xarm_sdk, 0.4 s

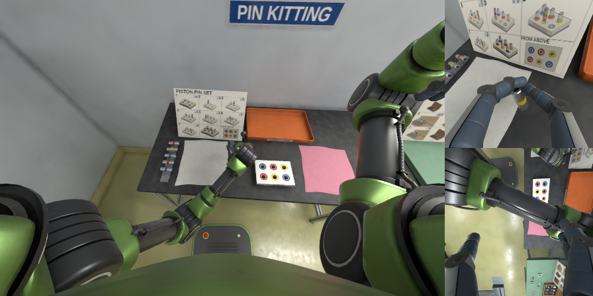R 235 -344 1501, 0 0 -100, 100 0 0, 126, tips 0 -75 146, 12 74 147, -12 74 147. L 571 -58 968, 65 45 -61, 34 -89 -31, 2, tips 0 11 144, 12 4 142, -12 -19 147. Base. Head 0 57. Camera 104 -2 1655, 54 0 -84, 0 -100 0
right.set_servo_cartesian([234.8, -344.5, 1501.0, -179.9, -0.1, 90.0])
right.set_gripper_position(850)
right.move_thumb(0.0, -74.8, 145.6)
right.move_index(11.5, 73.6, 146.7)
right.move_middle(-11.5, 73.6, 146.7)
left.set_servo_cartesian([571.0, -57.8, 967.6, -153.4, -46.8, 0.6])
left.set_gripper_position(13)
left.move_thumb(0.0, 11.5, 144.5)
left.move_index(11.5, 4.1, 142.0)
left.move_middle(-11.5, -19.1, 146.9)
base.move(0.0, 0.0, 0.0)
head.move(0.0, 57.3)

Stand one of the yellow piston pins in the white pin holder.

right.set_servo_cartesian([234.7, -344.3, 1501.0, -179.9, 0.0, 90.0])
left.set_servo_cartesian([548.5, -185.2, 972.2, -151.7, -48.9, -16.2])
left.set_gripper_position(0)
left.move_thumb(0.0, -2.6, 138.4)
left.move_index(11.5, 8.3, 139.6)
left.move_middle(-11.5, 5.7, 135.9)
